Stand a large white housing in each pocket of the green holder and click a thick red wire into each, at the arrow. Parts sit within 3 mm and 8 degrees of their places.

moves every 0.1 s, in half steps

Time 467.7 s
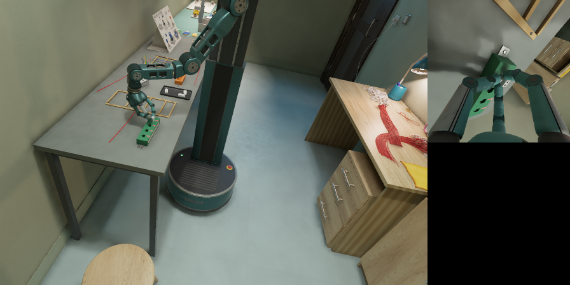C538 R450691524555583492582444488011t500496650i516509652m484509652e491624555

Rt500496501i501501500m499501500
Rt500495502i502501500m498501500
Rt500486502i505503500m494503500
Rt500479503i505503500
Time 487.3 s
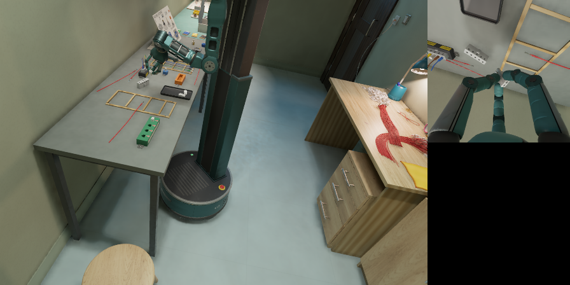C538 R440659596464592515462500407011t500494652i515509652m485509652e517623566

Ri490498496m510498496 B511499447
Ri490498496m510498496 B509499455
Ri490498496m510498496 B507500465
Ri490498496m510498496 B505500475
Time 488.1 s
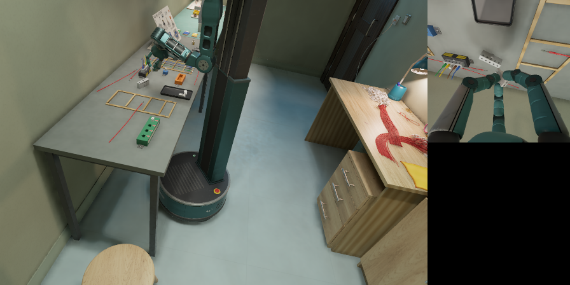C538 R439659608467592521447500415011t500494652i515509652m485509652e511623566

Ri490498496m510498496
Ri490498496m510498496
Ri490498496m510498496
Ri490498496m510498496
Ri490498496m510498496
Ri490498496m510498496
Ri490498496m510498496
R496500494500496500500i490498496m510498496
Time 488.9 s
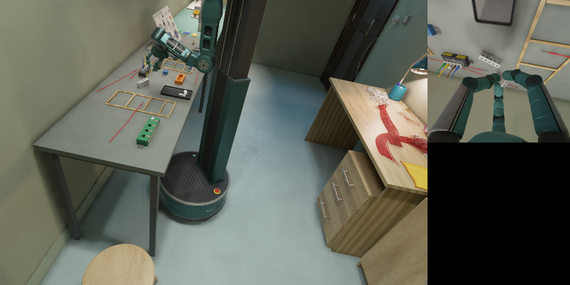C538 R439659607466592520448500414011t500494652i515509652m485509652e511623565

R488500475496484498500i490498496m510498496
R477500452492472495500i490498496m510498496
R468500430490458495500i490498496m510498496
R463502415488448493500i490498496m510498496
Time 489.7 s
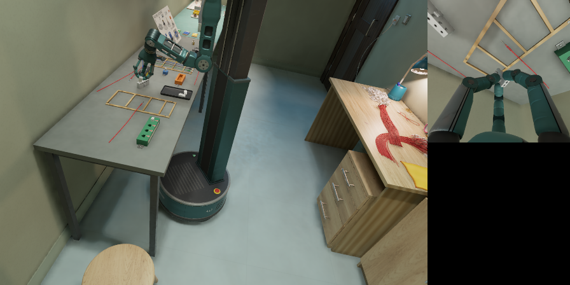C538 R428662574475596487511490401011t500494652i515509652m485509652e508624567

R492520405493444488500i490498496m510498496
R498520406493446486500i490498496m510498496
R502520408493446488500i490498496m510498496
R506520408493444488500i490498496m510498496
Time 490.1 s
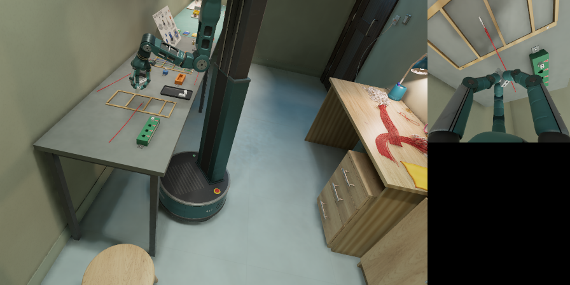C538 R428666556490597477545484412011t500494652i515509652m485509652e504624567

R512520409495446486500i490498496m510498496
R516520409495446486500i490498496m510498496
R522524413495446486500i490498496m510498496
R527528418497446484500i490498496m510498496
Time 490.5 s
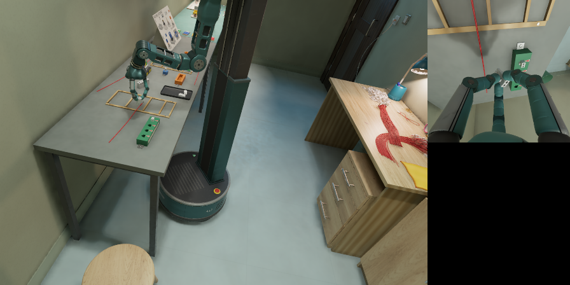C538 R432670536511596474574475438011t500494652i515509652m485509652e499623564

R537532420497446480500i490498496m510498496
R543536425497448478500i490498496m510498496
R546538433499450478500i490498496m510498496
R548538441501454478500i490498496m510498496
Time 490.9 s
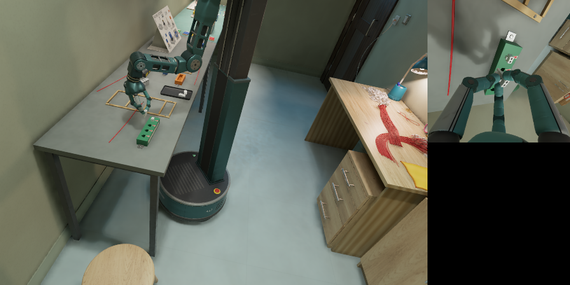C538 R443679518538591485588459475011t500494652i515509652m485509652e493622559

R541532455501462482500i490498496m510498496
R528522470501474488500i490498496m510498496
R513510487500488494500i490498496m510498496
Ri490498496m510498496
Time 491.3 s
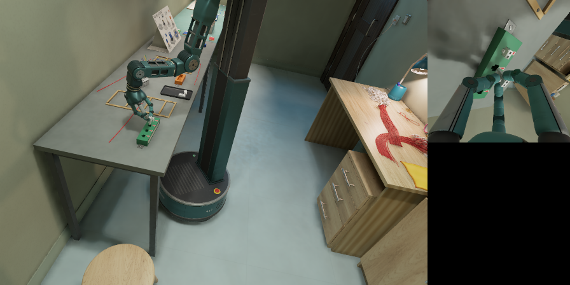C538 R449683513547588494587452489011t500494652i515509652m485509652e490621555

Ri490498496m510498496
Ri490498496m510498496
R500502500498500498500i490498496m510498496
R500508500496502496500i490498496m510498496
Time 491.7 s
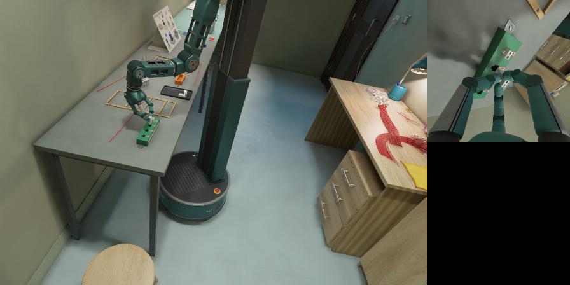C538 R449683513548587492587451489011t500494652i515509652m485509652e489621555

R498514500496502496500i490498496m510498496
R498518500i490498496m510498496
R498518500i490498496m510498496
R500516500i490498496m510498496
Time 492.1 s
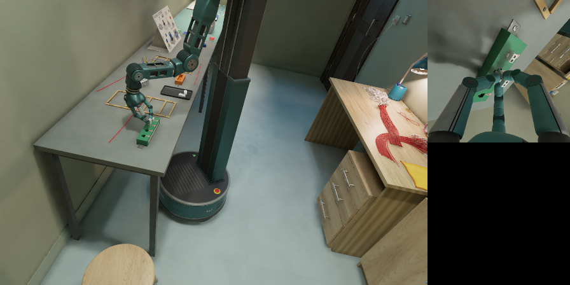C538 R449687513549587491586450489011t500494652i515509652m485509652e489621555

R500514500i490498496m510498496
R500514500i490498496m510498496
R500514500i490498496m510498496
R500512500i490498496m510498496
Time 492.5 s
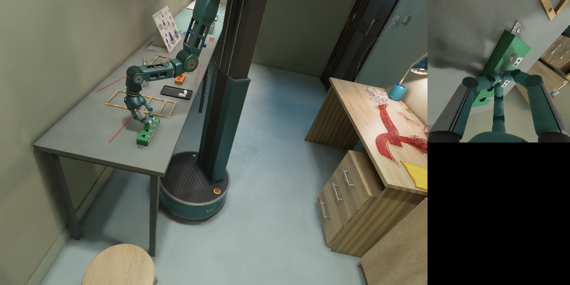C538 R449690513549587491586450489010t500494651i515509652m485509652e488621554

R500510500i490498496m510498496
Ri490498495m511498495
Rt500499501i489498496m511498496
Ri490498496m511498496
Ri490498496m510498496
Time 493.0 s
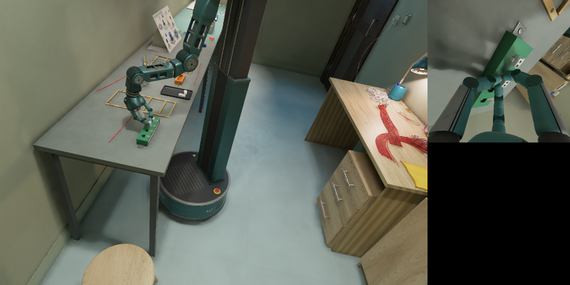C538 R448691513549587491586450489009t500496651i515509652m485509652e488621554

R500500500i489498495m511498495
Ri489498495m511498495
Ri489498496m510498496
Ri490498496m510498496
R500500500i490498496m510498496
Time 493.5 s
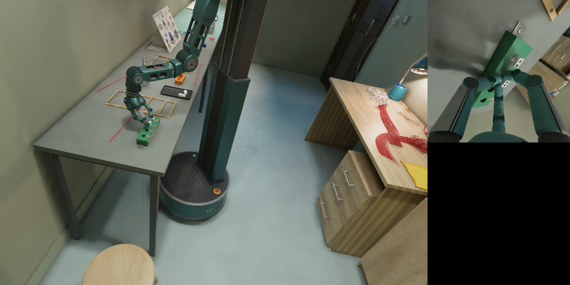C538 R448690513549587491586450489010t500495651i515509652m485509652e488621554

Ri489498496m510498496
Ri489498495m510498495
Ri489498495m510498495
Ri491498496m509499496
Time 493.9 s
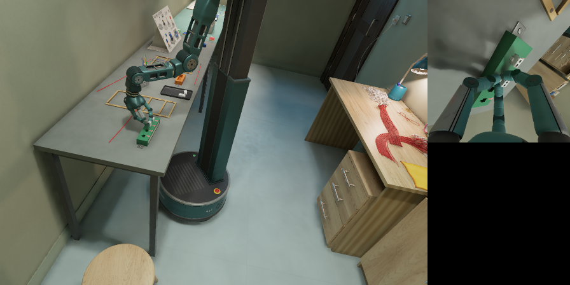C538 R448690513549587491586450489010t500495651i515509652m485509652e488621554

R500504500i496499499m504499499
R502506500i501500500m500500501
Rt500498500i501501500m499500500
Rt500497501i501501500m499501500
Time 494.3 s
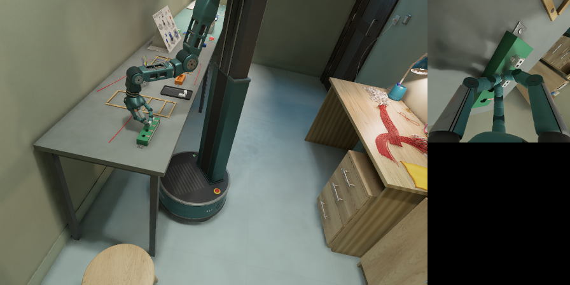C538 R448691513549587491586450489012t500496650i517510652m484509652e488621554

R504504500t500495501i502501500m498501499
Rt500492502i504502500m496502500
Rt500480502i506504500m494504500
Rt500477503i504502500m496502500
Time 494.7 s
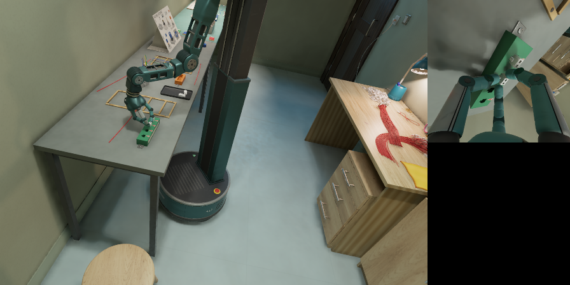C538 R449691513549587491586450489019t500493648i520512652m480511652e488621554

Rt500475504i501501500m499501500
Rt500477506i498499500m502499500
Rt500477507i497498500
Rt500477508
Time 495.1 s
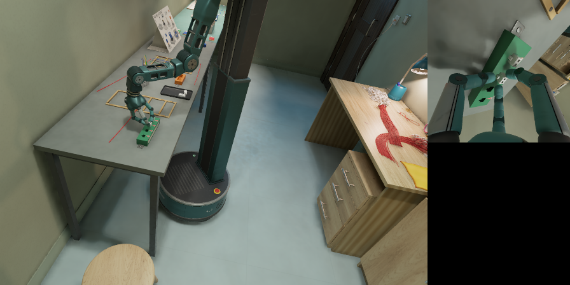C538 R449690513549587491586450489025t500484647i520512652m480512652e488621554

R498506502t500476508
R498504502t500475509
R496500502t500474509
R496492500t500496503
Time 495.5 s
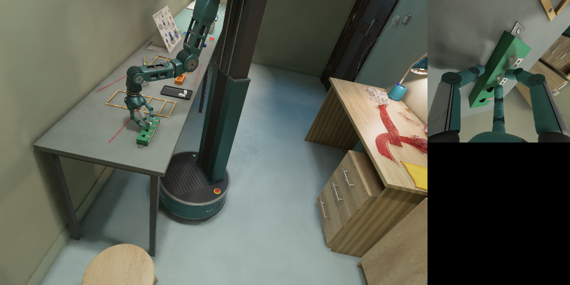C538 R448690513549587491586450489040t500459656i519511652m480511652e488621555

R494478500t500514498
R496472502t500517497
R494466502
R490460501
